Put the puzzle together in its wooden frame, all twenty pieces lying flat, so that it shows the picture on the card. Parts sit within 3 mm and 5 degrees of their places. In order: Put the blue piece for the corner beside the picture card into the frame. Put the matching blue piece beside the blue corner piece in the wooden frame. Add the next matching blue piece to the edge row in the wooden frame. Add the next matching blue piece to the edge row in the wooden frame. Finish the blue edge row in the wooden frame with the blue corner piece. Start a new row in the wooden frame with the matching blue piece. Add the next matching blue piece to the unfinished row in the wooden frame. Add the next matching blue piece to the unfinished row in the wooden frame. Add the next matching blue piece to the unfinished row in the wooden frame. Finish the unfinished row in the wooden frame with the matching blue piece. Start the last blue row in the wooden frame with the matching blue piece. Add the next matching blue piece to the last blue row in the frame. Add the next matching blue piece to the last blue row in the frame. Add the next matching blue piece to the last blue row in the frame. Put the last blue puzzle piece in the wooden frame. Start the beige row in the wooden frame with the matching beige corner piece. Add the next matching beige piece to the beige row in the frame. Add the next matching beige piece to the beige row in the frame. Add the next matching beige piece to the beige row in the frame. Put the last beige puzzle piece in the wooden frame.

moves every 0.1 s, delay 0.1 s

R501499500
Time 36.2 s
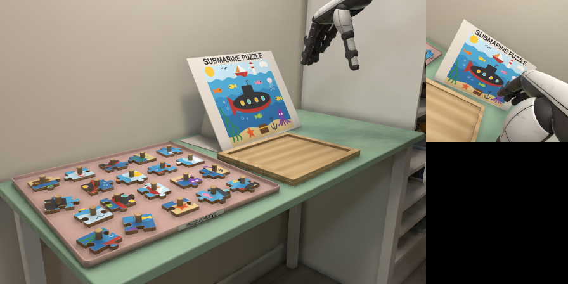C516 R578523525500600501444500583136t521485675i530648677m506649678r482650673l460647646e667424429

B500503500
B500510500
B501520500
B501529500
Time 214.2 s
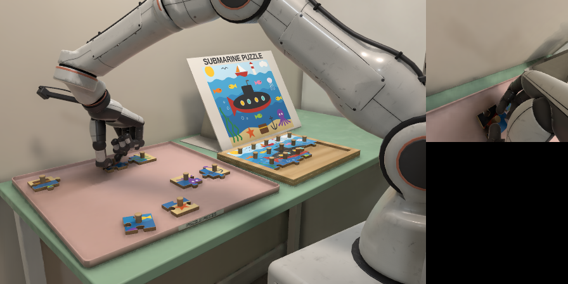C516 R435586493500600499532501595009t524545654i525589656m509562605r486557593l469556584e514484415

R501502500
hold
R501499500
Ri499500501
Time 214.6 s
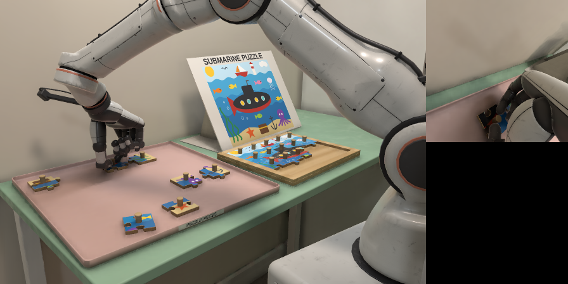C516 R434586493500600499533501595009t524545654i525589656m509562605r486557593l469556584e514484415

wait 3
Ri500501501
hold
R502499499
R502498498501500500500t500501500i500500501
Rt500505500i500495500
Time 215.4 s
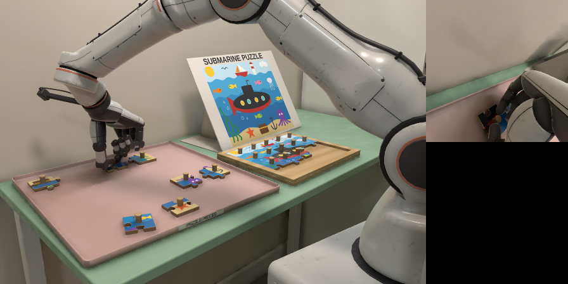C516 R435586493500600499533500595009t524545654i525589657m509562605r486557593l469556584e514484415

hold
Ri501494499
Rt500502500i501495500
Rt500502500i501495500
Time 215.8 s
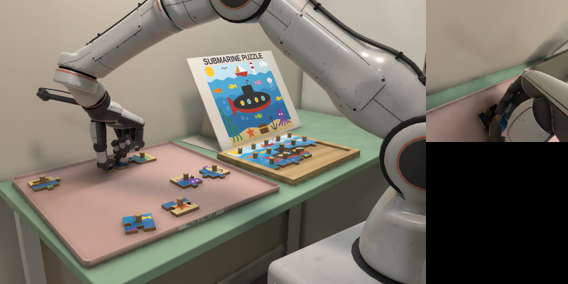C516 R435586492500600500533500595002t525549654i526583657m509562605r486557593l469556584e514484414

Rt500498500i500500499
Rt500501499i500499498m500500499r500500499l501500499
Rt500504498i500497498m500500496r500500496l501501496
Ri501496498m500500495
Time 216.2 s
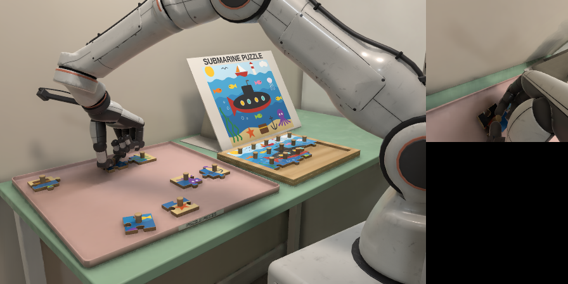C516 R435586492500600500533500595001t524549654i526582656m509562604r486557593l470556584e514484414

Rt501504498m500500495r500500496l501501496
Rt501505498i501495498m500500495r500500496l501501497
Ri500495499m500500496r500501496l501501497
Rm500500496r500501496l500501497
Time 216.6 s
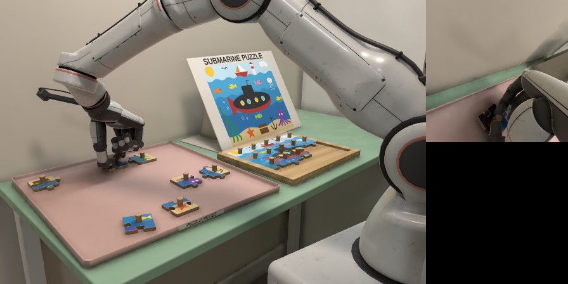C516 R435586492500600500533500595000t524551653i526580655m509562597r486557587l470557578e514484414

Rm500500496r500501496l500501497
R501496500t501505498i501495498m500500496r500501496l500501497
R502491500m500501496r500501496l500501497
R506482501
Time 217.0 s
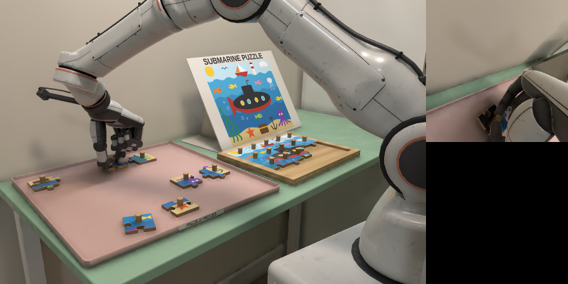C516 R435585492500600500533500595000t525551654i526580656m509562592r486559582l469559574e514484414

R512475502m500502498r499502498
R526474504
R541479507
R554486510501501500500
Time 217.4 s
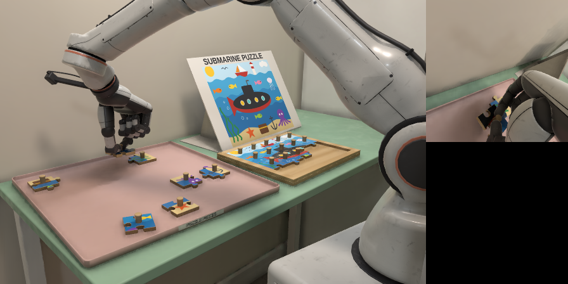C516 R445575494500600500532500595000t525551654i526580656m509564589r486560580l469560573e523474412

R558493511
R560497511
R560498512500500500500
R560499511
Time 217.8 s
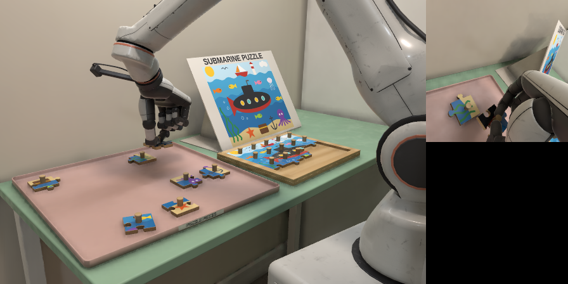C516 R470573499499600501533499595000t525551654i526580656m509564589r486560580l469560573e539463410

R561499511501500499500
R560499511
R560499511501501499500
R560499511
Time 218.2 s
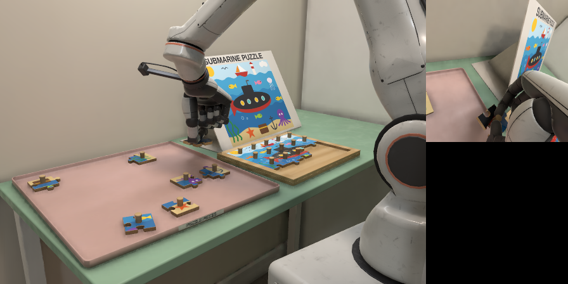C516 R493573504499600502532499595000t525551654i526580656m509564589r486560580l469560573e550458407

R560499511
R560499511501500499500
R560499511
R559499511
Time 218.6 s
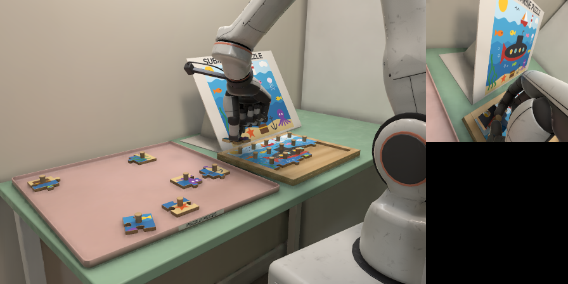C516 R522573509499600502532498595000t525551654i526580656m509564589r486560580l469560573e563453401

R560499511502501499500
R559499511
R559499511
R558501511
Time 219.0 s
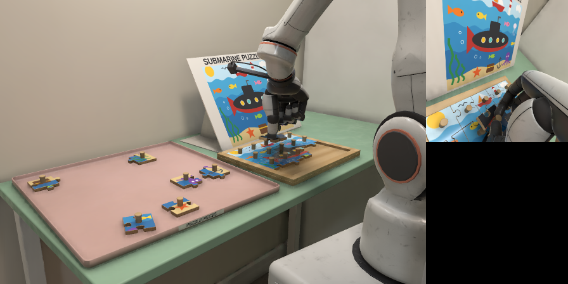C516 R545573513499600503532497595000t525551654i526580656m509564589r486560580l469560573e569452399

R554505510
R544510508
R532515506502500499500
R519515504
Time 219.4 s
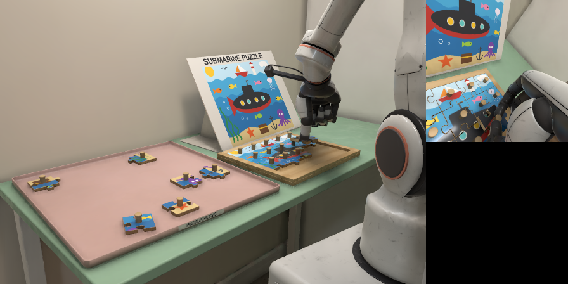C516 R568578517499600504532497595000t525551654i526580656m509564589r486560580l469560573e573452401

R507511502
R500506500
R499502499
R500499500
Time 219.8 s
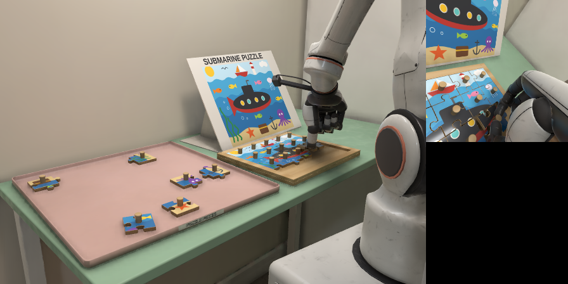C516 R569582518500600505532496595000t525551654i526580656m509564589r486560580l469560573e573453403

hold
hold
hold
R499500499500501500500
R498501499501503499500
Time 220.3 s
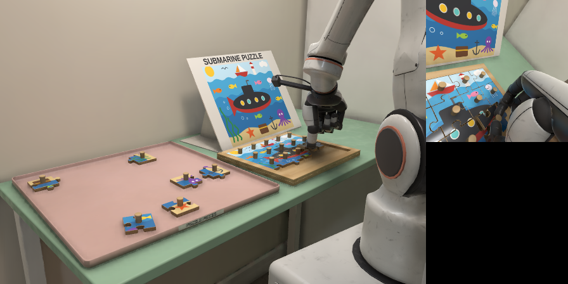C516 R569582518500600505532496595000t525551654i526580656m509564589r486560580l469560573e573453403

R498502500503504499500
R499502500
R500503500
R500504500
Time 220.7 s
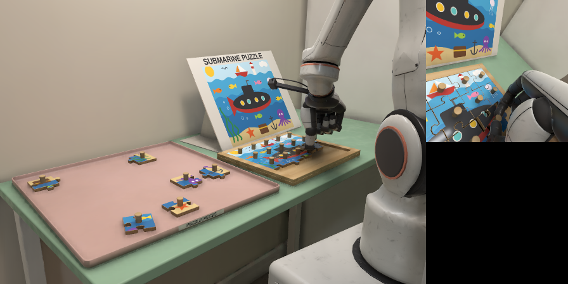C516 R569583518501600507536493593000t525551654i526580656m509564589r486560580l469560573e572453404

R500504499
R500504499
R500504500
hold
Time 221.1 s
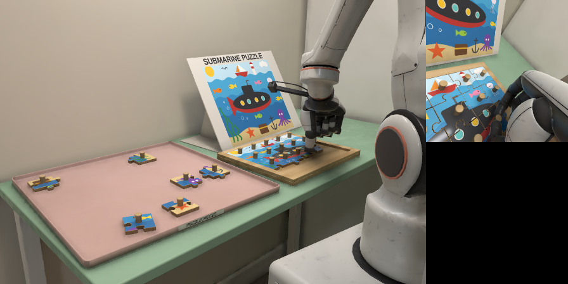C516 R569585518501600507536493593000t525551653i526580656m509564589r486560580l469560573e572453406

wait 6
Rt501504500
R500499499t500502500i500498499
R500498499t500500499i500499500
R500498500t500499500i500501500
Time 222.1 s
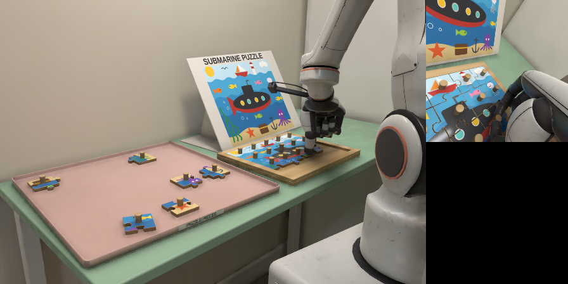C516 R569585518501600507536493593000t525551654i526580656m509564589r486560580l469560573e572453405

R500498500t500498500i500502500
R500497500t500498500i500502500
R500496499t500497500i500503500
R500493499t500497499
